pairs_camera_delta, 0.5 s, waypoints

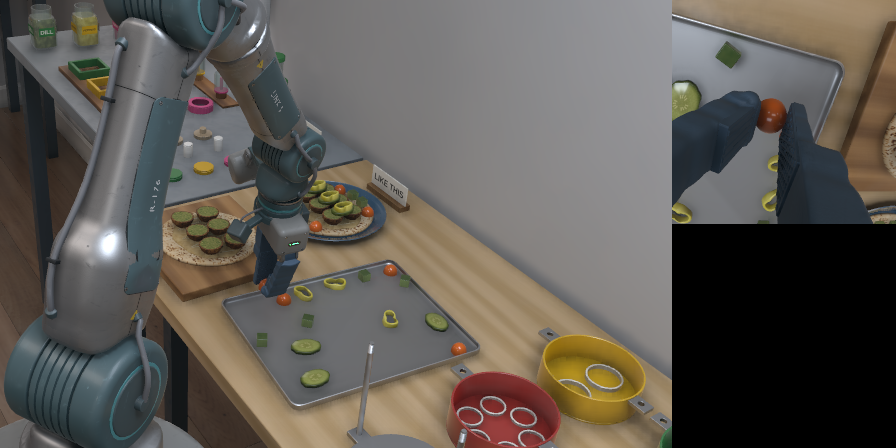R -106 82 1350, -18 75 64, -45 -64 62, 18. Base. Camera 868, 9 -85 -52

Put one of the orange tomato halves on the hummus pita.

position x=-63 y=-103 z=+159 rotation rx=+0.8 ry=-3.3 rz=-1.3 grip=-3 | base forward=+0 left=+0 turn_left=+0.0
